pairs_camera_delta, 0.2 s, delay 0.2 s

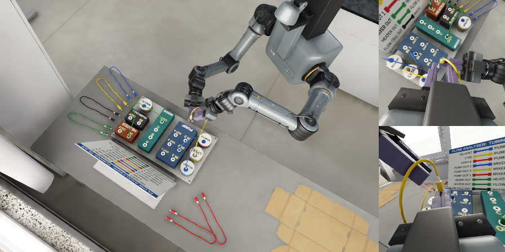R 8 -35 1481, -16 89 -42, -99 -16 3, 4. L 38 -52 1423, -60 26 76, 16 -89 43, 24. Base. Camera 2249, 4 -42 -91

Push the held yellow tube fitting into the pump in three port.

R: position x=+0 y=+0 z=+0 grip=-4 | L: position x=-15 y=+7 z=+21 rotation rx=+0.5 ry=+0.3 rz=+0.5 | base forward=+0 left=+0 turn_left=+0.0
